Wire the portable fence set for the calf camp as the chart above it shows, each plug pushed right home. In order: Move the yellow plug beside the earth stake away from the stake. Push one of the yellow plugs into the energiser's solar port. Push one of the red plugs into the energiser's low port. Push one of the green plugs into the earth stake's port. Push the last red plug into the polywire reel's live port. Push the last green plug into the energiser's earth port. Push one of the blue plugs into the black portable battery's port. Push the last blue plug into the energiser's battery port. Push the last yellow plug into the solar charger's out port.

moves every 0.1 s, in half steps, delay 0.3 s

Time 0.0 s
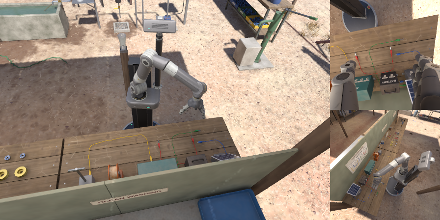C552 R566803483500600500600500497152t500408676i530590678m500590678r470590678e480709525

hold
B500500505
B500500518
R501500502 B501500535
B502500549
R502500504 B502500559
B501500565
B501500565
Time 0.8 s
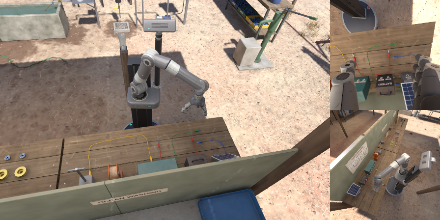C552 R572803491500600500600500504152t500408676i530590678m500590678r470590678e482709526

B501500560
B501500550
B501500537
B501500521
R498500496
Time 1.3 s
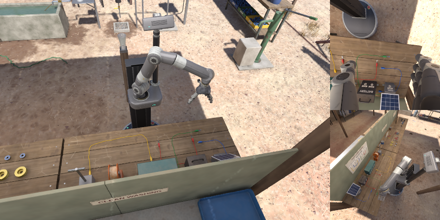C552 R586803520500600500596500528152t500408676i530590678m500590678r470590678e490709533

hold
hold
R500498500
hold
hold
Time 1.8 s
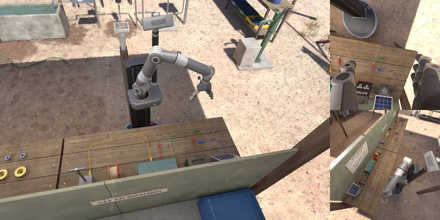C552 R588803526500600500594500533152t500408676i530590678m500590678r470590678e493709535

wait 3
Ri500505498r500505498
Ri500516492r500516492
Ri500522488r500522488
Ri500523486r500523486
Ri500516489r500516489
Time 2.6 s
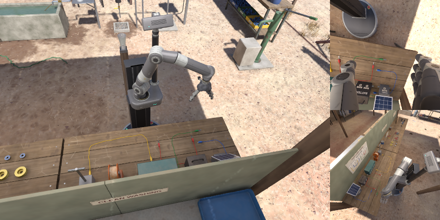C552 R588803526500600500595500533152t500408676i530591678m500590678r470591678e492709535

Ri500513490r500513490
Ri500509493r500509493
hold
R498500496t500504500m500497500
R490504481498506501500t500512500m500489500
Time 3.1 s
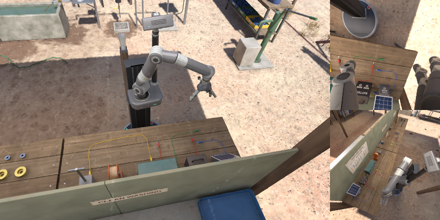C552 R588803526500600500595500533152t500407676i530619662m500590678r470619662e492709535

R479508457497512499500m500488500
R465512426496520497500t500510499m500489499
R450518402495526498500t500508499m500490499
R444522391493530499500t500507500m500489500
R444522387493530499500t500507500m500488500
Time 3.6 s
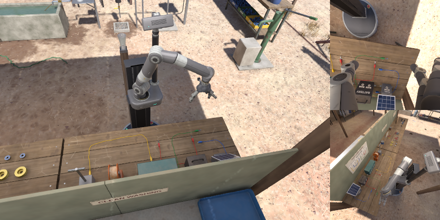C552 R586804521500600499596500528140t500417677i530625657m500580679r470625657e491709535

R446520386492530498500t500507500m500488500
R445520384492530498500t500507500m500488500
R444522387494530497500t500508500m500488500
R443522390493530495500t500508500m500488500
R438524393491532496500t500509500m500488500
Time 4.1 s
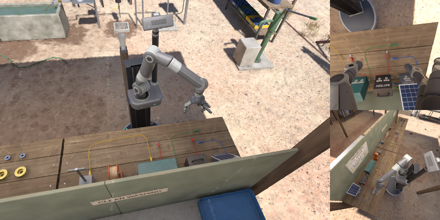C552 R571809491501600493600499501113t500427676i530625657m500564678r470625657e485707532

R427526398491536496500t500509500m500488500
R419528407492538493500t500510499m500488500
R408530418491540491500t500510500m500488500
R398530432491544491500t500510500m500488500
R389532446491546491500t500510500m500488500
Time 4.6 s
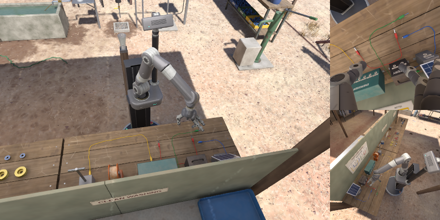C552 R554816461502599486595494470085t500438676i530625657m500546678r470625657e482708527

R385534459490548490500t500511500m500489500
R381534468490548490500t500512500m500495500
R379534474491548487500t500512500m500496500
R379534477491546487500t500512500
R377534477492546486500t500512500
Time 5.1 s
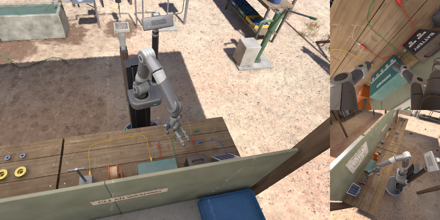C552 R525825443503597477573483434054t500452676i530625657m500529678r470625657e475706528

R379536478492546486500t500505500
R379536477492546484500t500507498i500498502m500487496r500498501
R379534477492546484500t500503500i500500499m500499500r500500499
R388532478494542485500t500507499i500499500m500493498r500499500
R402530482494536485500t500517495i500497503m500481492r500496504
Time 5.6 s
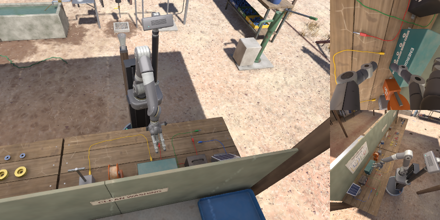C552 R491835436504595468533469411034t500467676i530625657m500525678r470625657e468705530

R409528483492534486500t500501500i500503497m500503501r500501499
R414524483493532488500t500499501m500509503r500502499
R416522484495530487500e478510467
R419524484495530487500e478512464
R422524481494530485500e473514462
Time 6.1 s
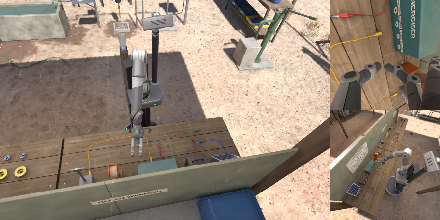C552 R462844430505592461492461408007t500479673i530621661m500509673r470622659e463706523

R417524481494530485500e464516463
R411524477493532483500m500501500e451518460
R401528471491538480500
R390532464490540478500
R386534457489540474500
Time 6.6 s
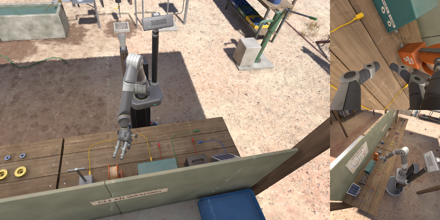C552 R439850425505589456461461417027t500474676i530624657m500524678r470625657e455710512

R385532450488542473500
R388532447488540473500
R390532443488540473500
R390532439487538471500
R395532436486536469500
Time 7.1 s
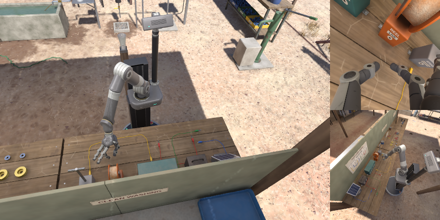C552 R409859414506584446425468442027t500474676i530625657m500524678r470625657e437720498

R399532438487534471500
R415526448489530474500
R441518461492522481500
R464510476494514489500
R487502489
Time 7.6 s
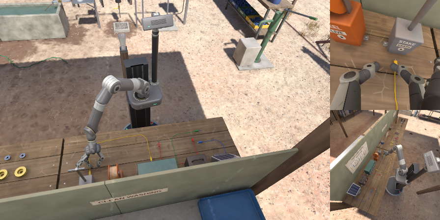C552 R379869397508576435404489475027t500474676i530625657m500524678r470625657e418739485

hold
hold
hold
R502500499
hold
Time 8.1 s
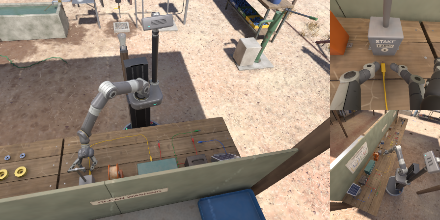C552 R369871392508572431401497486027t500474676i530625657m500524678r470625657e413747482

hold
R502500499
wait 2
R501520502499502498500
R500540504499504498500
R498544505500504500500
R499532503500504500500
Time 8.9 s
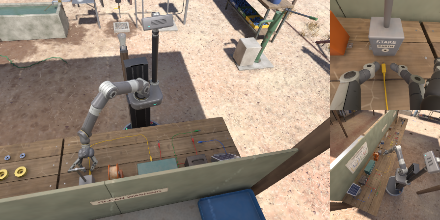C552 R370872391508572431401497486027t500474676i530625657m500524678r470625657e413747482

R501526502
R500522500
R500514500
hold
hold
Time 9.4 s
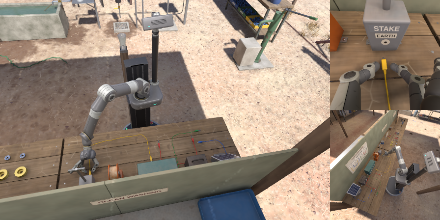C552 R369882392506572431401498489027t500474676i530625657m500524678r470625657e410753480

Rt500503500m500496500
Rt500504500m500495500
Rm500495500
R500504500t500504500m500495500
Rt500505500m500495500
Rm500495500
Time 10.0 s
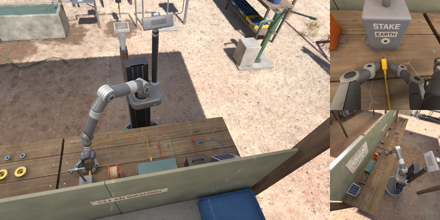C552 R370882392506572431401498489024t500475676i530625657m500522678r470625657e409754480

Rt500505500m500495500
Rt500505500m500495500
Rt500501500m500499500
Rt500512495i500497503m500482491r500498502
Rt500524488i500493506m500465479r500494505
